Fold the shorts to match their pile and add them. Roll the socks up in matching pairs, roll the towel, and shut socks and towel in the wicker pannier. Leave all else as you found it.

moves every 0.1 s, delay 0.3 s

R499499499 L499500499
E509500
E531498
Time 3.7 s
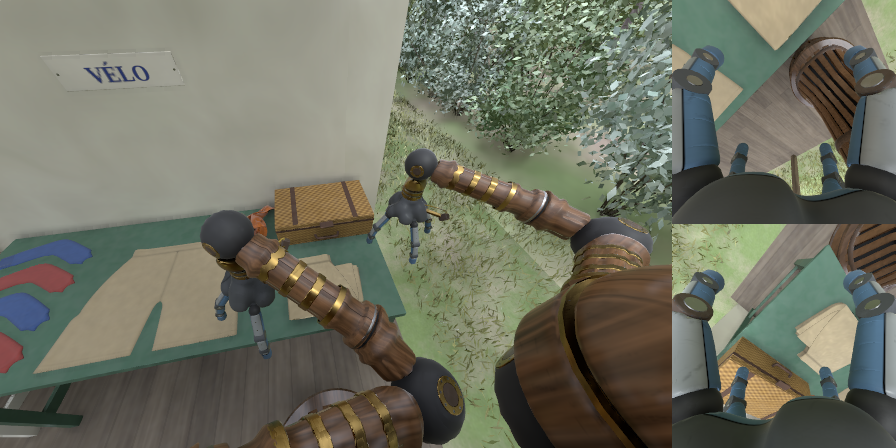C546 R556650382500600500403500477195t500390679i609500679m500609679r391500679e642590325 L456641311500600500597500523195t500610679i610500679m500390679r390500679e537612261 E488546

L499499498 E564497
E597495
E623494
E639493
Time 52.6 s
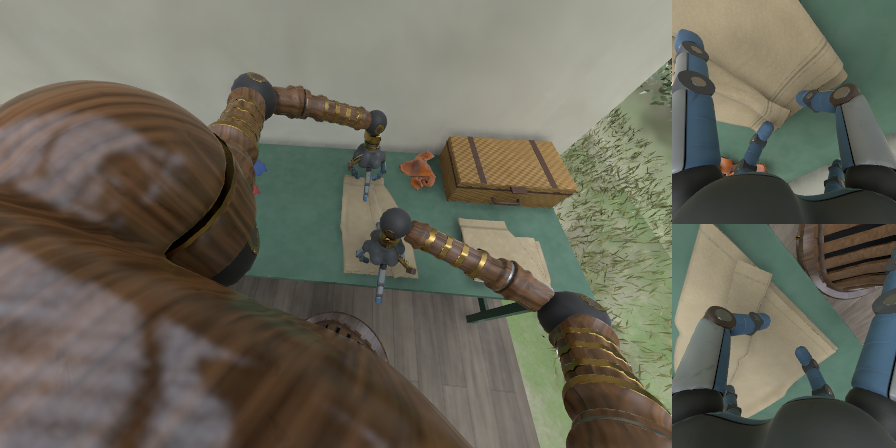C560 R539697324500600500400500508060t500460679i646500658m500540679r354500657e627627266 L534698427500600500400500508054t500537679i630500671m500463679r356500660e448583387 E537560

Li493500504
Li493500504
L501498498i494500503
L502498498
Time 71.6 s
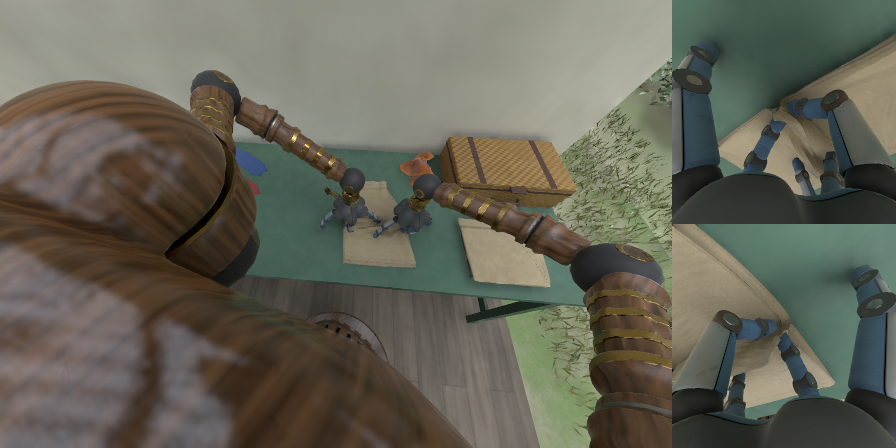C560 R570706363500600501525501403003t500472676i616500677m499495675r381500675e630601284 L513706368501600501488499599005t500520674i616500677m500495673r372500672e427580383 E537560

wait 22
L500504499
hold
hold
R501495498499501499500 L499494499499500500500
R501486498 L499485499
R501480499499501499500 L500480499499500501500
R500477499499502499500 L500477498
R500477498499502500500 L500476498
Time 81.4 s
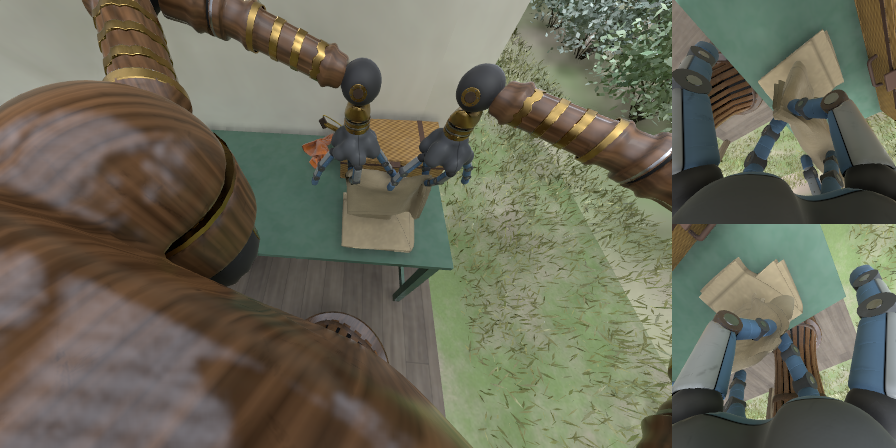C560 R571633363500600500512500401003t500472676i616500677m500495675r384500677e639563284 L513633367500600499488501599005t500521674i616500677m500496672r372500672e415527373 E537560

L500499498
hold
R501499498
hold
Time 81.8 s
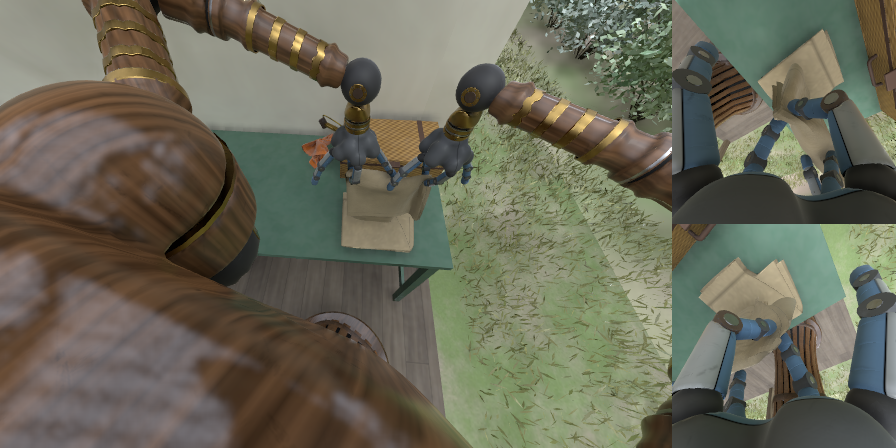C560 R570633363500600500512500401003t500472676i616500677m500495675r384500677e639563284 L513633367500600499488501599005t500521674i616500677m500496672r372500672e415527373 E537560

hold
hold
hold
hold
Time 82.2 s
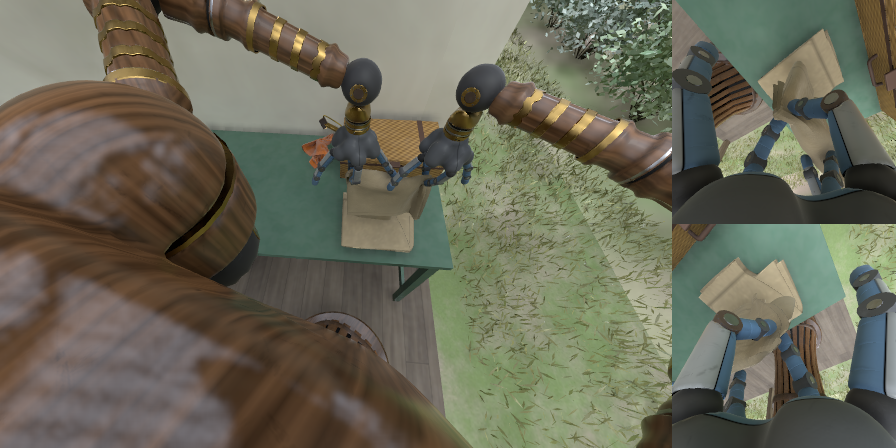C560 R570633363500600500512500401003t500472676i616500677m500495675r384500677e639563284 L513633367500600499488501599005t500521674i616500677m500496672r372500672e415527373 E537560

hold
hold
hold
hold
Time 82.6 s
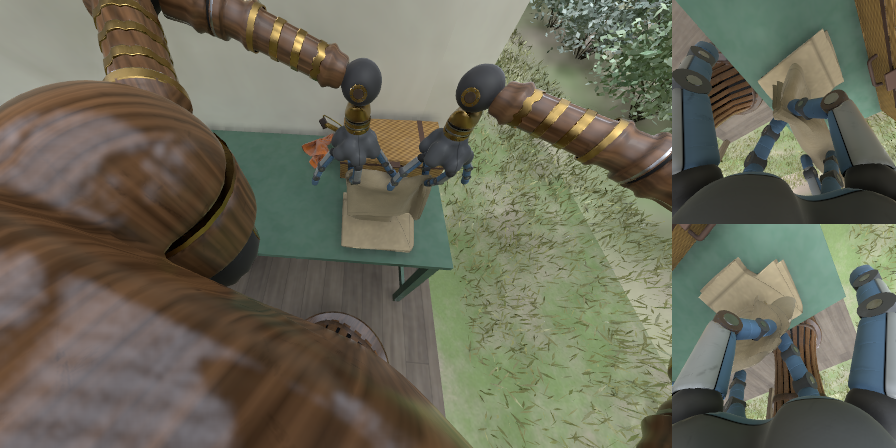C560 R570633363500600500512500401003t500472676i616500677m500495675r384500677e639563284 L513633367500600499488501599005t500521674i616500677m500496672r372500672e415527373 E537560

hold
hold
hold
hold
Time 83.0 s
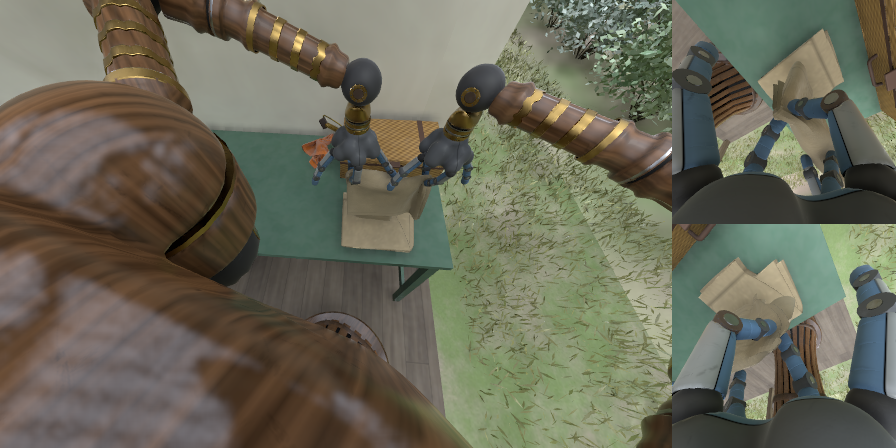C560 R570633363500600500512500401003t500472676i616500677m500495675r384500677e639563284 L513633367500600499488501599005t500521674i616500677m500496672r372500672e415527373 E537560

hold
hold
hold
R500499510501500500500 L499498510
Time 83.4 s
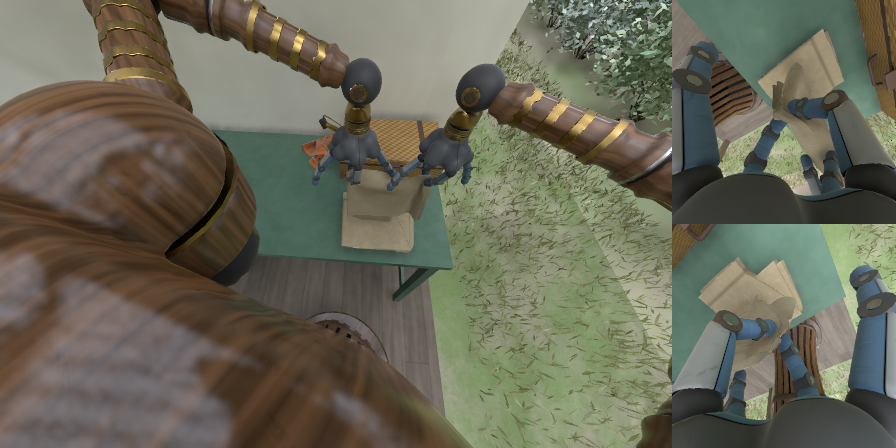C560 R570633363500600500512500401003t500472676i616500677m500495675r384500677e639563284 L513633367500600499488501599005t500521674i616500677m500496672r372500672e415527373 E537560

R499499521 L498498521501500500500
R498499526501500500500 L497499525502500500500
R499499525502500500500 L497500525
R500499523 L499499523502499500500e502501501
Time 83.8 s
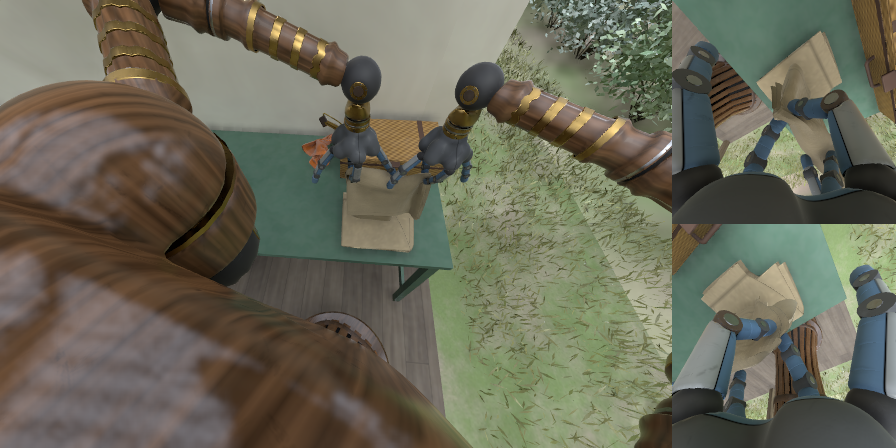C560 R570633366500600500512500401003t500472676i616500677m500495675r384500677e638563285 L513633371500600500488500599005t500521674i616500677m500496672r372500672e414528374 E537560

R501498521502500500500 L499499521
R500498520502500500500e486499512 L499499520502500501500
R500499520503500500500e487499511 L499499520
R500500520e487498511 L499499519502500500500
